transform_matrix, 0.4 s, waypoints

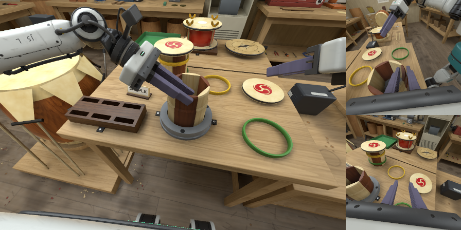R 496 -248 211, 75 16 -64, 21 -98 0, 38. L 426 -6 162, -8 -82 -57, -100 9 0, 23. Base. Head 6 49. Camera 147 8 403, 65 6 -76, 10 -100 0
right matrix: 0.629 0.206 0.749 0.496 0.132 -0.978 0.159 -0.248 0.766 -0.001 -0.643 0.211; gripper: 0.038
left matrix: -0.050 -0.996 -0.079 0.426 -0.566 0.093 -0.819 -0.006 0.823 0.004 -0.568 0.162; gripper: 0.023
base: 0.000 0.000 0.000
head: 0.098 0.859

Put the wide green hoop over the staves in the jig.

right matrix: 0.629 0.206 0.750 0.496 0.132 -0.978 0.159 -0.248 0.766 -0.001 -0.643 0.210
left matrix: -0.050 -0.996 -0.079 0.425 -0.566 0.093 -0.819 -0.006 0.823 0.004 -0.568 0.210
